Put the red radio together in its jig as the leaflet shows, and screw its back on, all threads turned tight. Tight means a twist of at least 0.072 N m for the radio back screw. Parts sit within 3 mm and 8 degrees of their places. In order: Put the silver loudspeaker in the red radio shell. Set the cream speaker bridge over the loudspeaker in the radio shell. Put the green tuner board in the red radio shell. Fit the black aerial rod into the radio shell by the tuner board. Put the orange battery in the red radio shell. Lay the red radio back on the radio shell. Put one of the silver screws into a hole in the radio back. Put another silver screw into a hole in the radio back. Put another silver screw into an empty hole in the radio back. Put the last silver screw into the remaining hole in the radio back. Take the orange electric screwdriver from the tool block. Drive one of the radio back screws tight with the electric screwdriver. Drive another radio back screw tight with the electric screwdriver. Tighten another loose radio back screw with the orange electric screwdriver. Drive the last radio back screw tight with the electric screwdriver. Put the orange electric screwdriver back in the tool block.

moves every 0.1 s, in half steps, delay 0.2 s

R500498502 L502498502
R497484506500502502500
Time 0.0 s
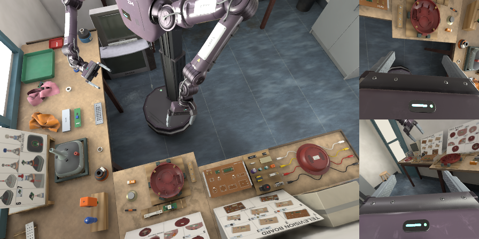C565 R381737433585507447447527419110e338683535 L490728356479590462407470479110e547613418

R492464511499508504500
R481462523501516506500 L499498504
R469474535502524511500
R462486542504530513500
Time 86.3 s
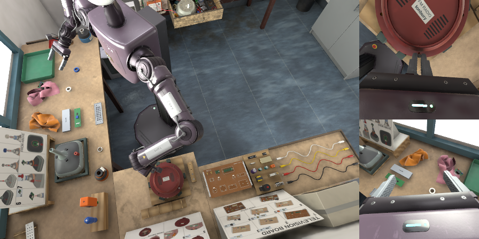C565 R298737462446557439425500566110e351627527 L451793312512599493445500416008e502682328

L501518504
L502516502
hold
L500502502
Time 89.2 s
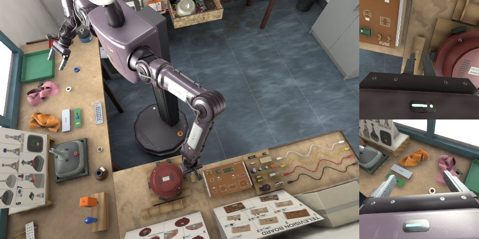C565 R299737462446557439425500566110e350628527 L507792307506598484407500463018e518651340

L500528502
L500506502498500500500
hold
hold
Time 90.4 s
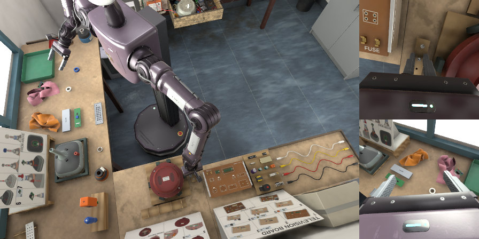C565 R299737462446557439425500566110e351628527 L508806308506598484407500464018e516665336

hold
L500498500
hold
hold
hold
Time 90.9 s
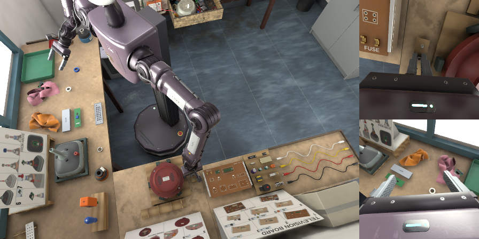C565 R299737462446557439425500566110e351628527 L508806308506598484407500464008e516665336

L502484502
L502460502
L494434497500504500500
L483418493500510500500e516436523
L466426484500518500500e514450523
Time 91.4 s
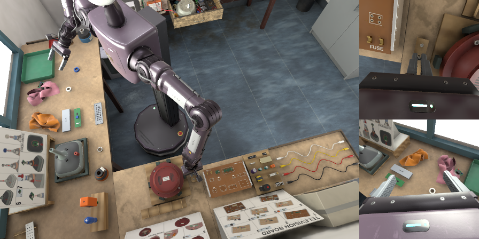C565 R299737462446557439425500566110e351628527 L508801307506598484407500464008e517661337

L446452472500526500500
L436474463500532500500
L432480461500536500500
L432480461500536500500
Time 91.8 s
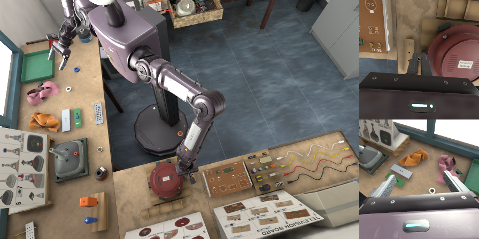C565 R298737462446557439425500566110e350628527 L498787302504598482402500479008e519651340

L434480463500536500500
L434480463500536500500
L432480463500534500500
L432480463500534500500
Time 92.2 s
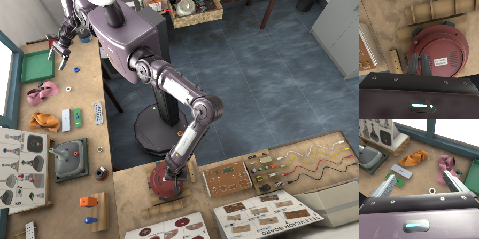C565 R298737462446557439425500566110e351628527 L483783294499598482400500507008e518655339

L431480465500536500500
L434484463500534500500
L436492463500534500500
L448516472500528500500
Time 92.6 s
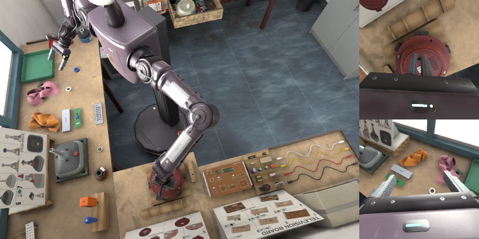C565 R298737462446557439425500566110e351627527 L468779285494598483406500533008e515661335

L472548487500514500500
L489562496498506502500
L498558500
L504540503
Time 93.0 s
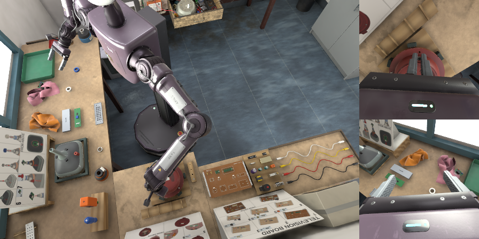C565 R298737462446557439425500566110e351627527 L459786280492599485412500548008e510672331

L504518503
hold
hold
hold
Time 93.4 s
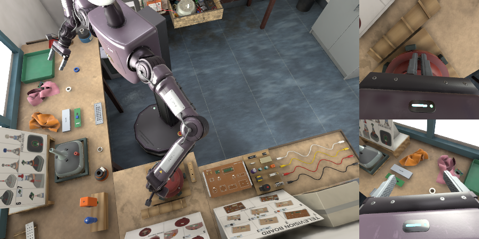C565 R299737462446557439425500566110e351627527 L459793280491598484413500549008e507677331

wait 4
L500506502
L499514504
L499518504
L500516502
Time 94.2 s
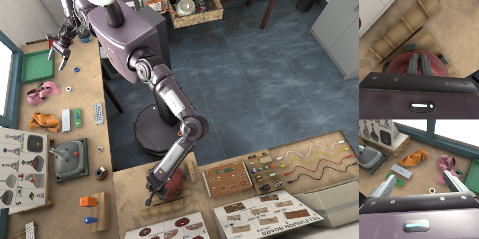C565 R298737462446557439425500566110e351627527 L459793280491598484413500549008e507678330

hold
hold
L502498502
hold
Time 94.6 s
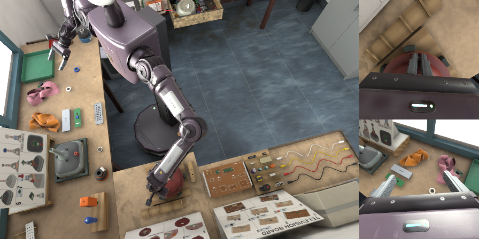C565 R298737462446557439425500566110e351627527 L458797280491598484413500549008e506680330

hold
hold
L502498502500500500510
L500498502500500500507
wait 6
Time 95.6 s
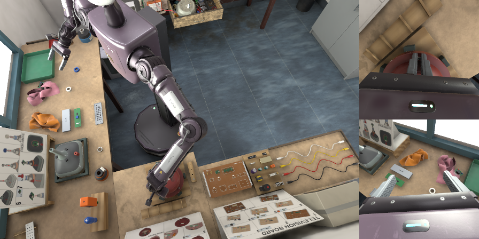C565 R298737462446557439425500566110e351627527 L458797280492598484413500549010e506680330

L502486500
L502460500
L511436504
L526424513500500500503
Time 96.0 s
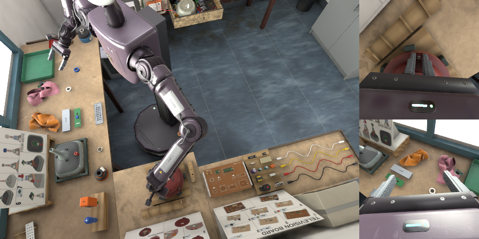C565 R298737462446557439425500566110e351627527 L458795280492598484413500549015e507679330

L550440524
L579476535502500500500
L596504542502500498500
L600512543502500498500
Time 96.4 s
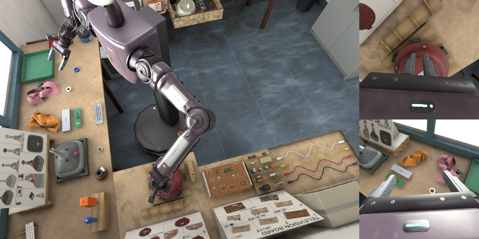C565 R298737462446557439425500566110e351627527 L466781283492598484413500549018e513667333

L598510543e516456521
L600510543502500500500
L598510543502500500500
L600514543502500498500
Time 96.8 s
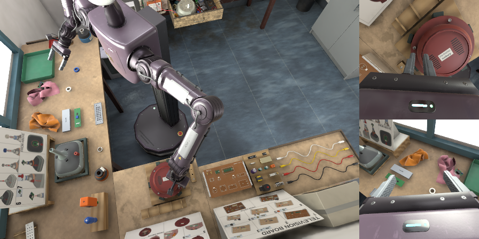C565 R299737462446557439425500566110e351627527 L488784293492599486413500549018e517655338

L583528536
L554554524
L530568514
L511566506
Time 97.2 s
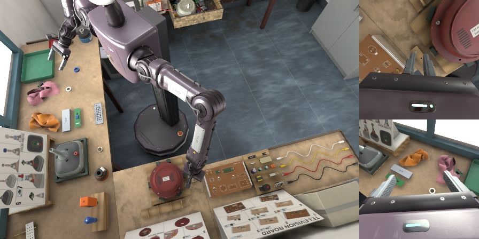C565 R299737462446557439425500566110e351628527 L507789301493599487413500549018e518650340

L502546502
L500518502
hold
hold
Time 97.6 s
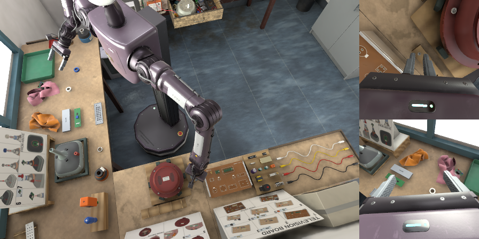C565 R299737461446557439425500566110e350628527 L509802302493599487413500549018e517661337

L500498502
L500506500
L498516502
L497520504
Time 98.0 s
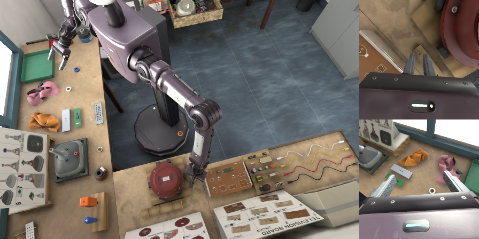C565 R299737462446557439425500566110e351628527 L510802302493599487413500549018e517661337

L502518502
L502514502
hold
hold
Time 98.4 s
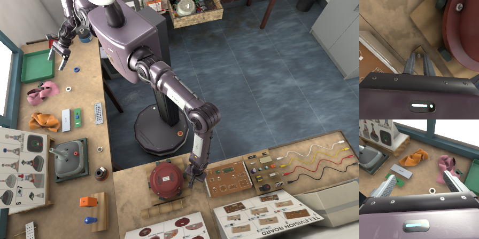C565 R299737462446557439425500566110e350628527 L509806302493599487413500549018e516665336

L502498500500500500482
hold
hold
hold
hold
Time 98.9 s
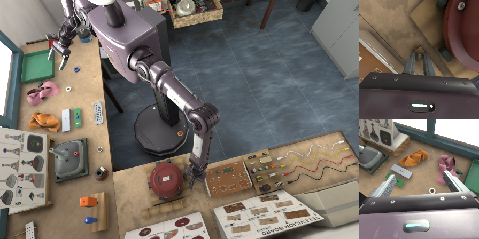C565 R299737462446557439425500566110e351628527 L509806302493599487413500549018e516666336

hold
L500494502
L497472504
L493448507
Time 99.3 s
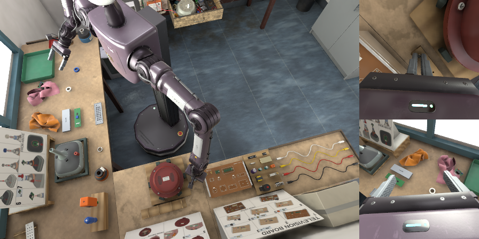C565 R299737462446557439425500566110e351628527 L509806302493599487413500549008e516666336

L463442524500498500500
L433450542
L417456552
L413460553500498500500
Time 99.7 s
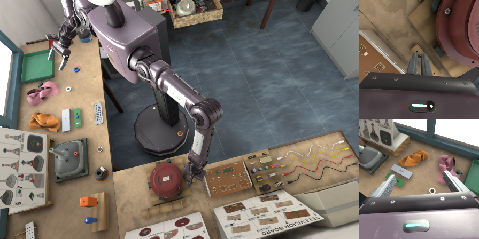C565 R299737462446557439425500566110e350628527 L506798304493599487412500548008e517657338

L415464553e508486512
L421472550502498500500
L451504532
L481536515
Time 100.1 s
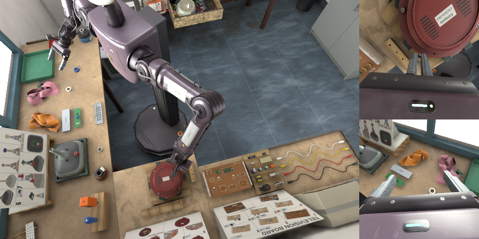C565 R298737462446557439425500566110e350628527 L487789315494599487412501547008e519651340

L497532504
hold
L502500500
hold
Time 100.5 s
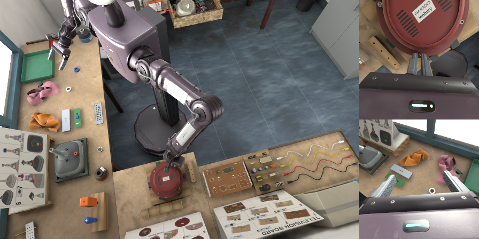C565 R298737462446557439425500566110e350628527 L480793319494599488412500547008e518656338

hold
hold
L502508500
L504518501
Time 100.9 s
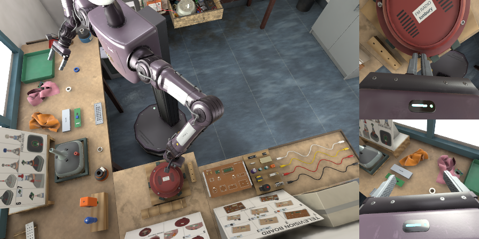C565 R298737462446557439425500566110e350627527 L480793319494599488412500547008e518656338

L504520503
L502516500
hold
L500502502
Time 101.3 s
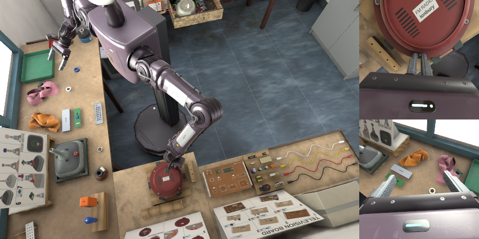C565 R298737462446557439425500566110e350628527 L480796319494599488412500547008e517659337

hold
hold
L502498502500500500510
L502498502500500500507
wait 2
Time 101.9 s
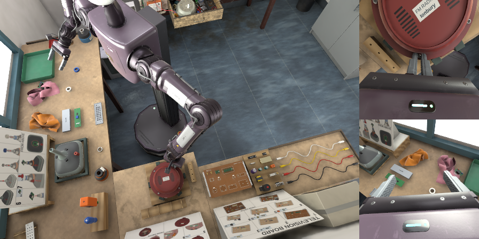C565 R298737462446557439425500566110e350628527 L480797319494599488412500547008e517660337

L502494500
L500474500
L494454497498502502540
L470448484493510505540
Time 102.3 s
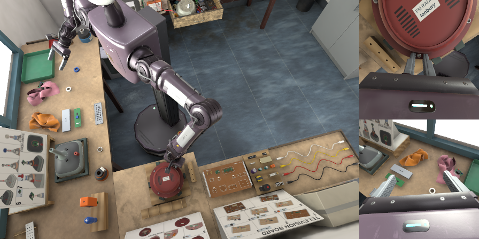C565 R298737462446557439425500566110e350628527 L481796319494599488412500547015e517659337

L441454469488518510540
L421462455485522514540
L412470449483524515540
L410474450483526517540
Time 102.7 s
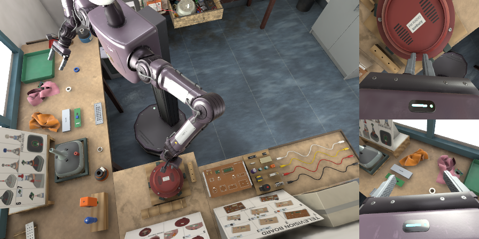C565 R299737462446557439425500566110e350628527 L474787315489598484415499553015e518653339

L412472449483526517529
L410472450483526517500
L410472450483526517500
L410470450484526519500
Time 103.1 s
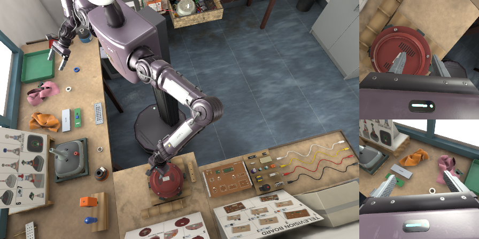C565 R298737462446557439425500566110e350628527 L454780304473593475427498568066e517656338

L408470450484526521500
L409472452486526520500
L409470454488526520500
L409470454488526522500
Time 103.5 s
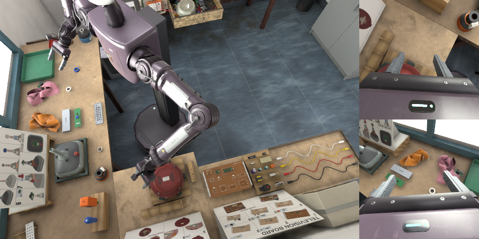C565 R298737462446557439425500566110e351627527 L434774293455585471443498582067e515663335

L411470455490526522500
L411470455490526522500
L410470457490526522500
L412470459492524523500e448544476
